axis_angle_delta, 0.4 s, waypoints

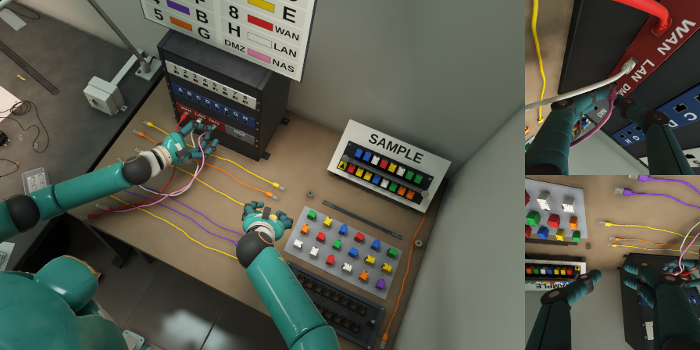R 508 -268 196, 62 15 -77, -23 97 0, 31, tips 0 -25 146, 12 24 147, -12 23 147. L 671 2 119, 91 -33 -25, 38 46 80, 12, tips 0 7 145, 12 -11 144, -12 -33 147. Base. Camera 159 -394 1171, 40 17 -90, 46 -89 3

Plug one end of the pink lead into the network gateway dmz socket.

right gripper: 3.1; thumb: 0.0 0.0 0.0; index: 0.0 0.0 0.0; middle: 0.0 0.0 0.0
left position: 0.2 0.3 0.3; rotation: -0.15 -0.74 0.65 4.8; gripper: 0.0; thumb: 0.0 -1.6 -0.8; index: 0.0 2.1 -1.1; middle: 0.0 0.0 0.0
base: 0.0 0.0 0.0
